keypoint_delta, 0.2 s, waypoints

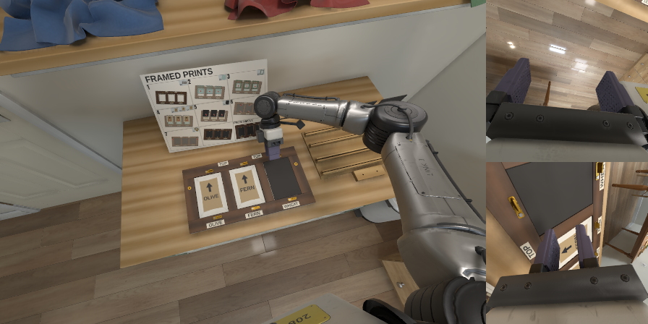R 106 600 299, 15 77 -62, 18 -64 -75, 26. L -377 239 -133, 0 100 0, 94 0 34, 94. Base. Head -20 66. Camera 1521, 0 91 41, 100 0 0

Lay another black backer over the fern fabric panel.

R514488504498504508498507506 B500500500
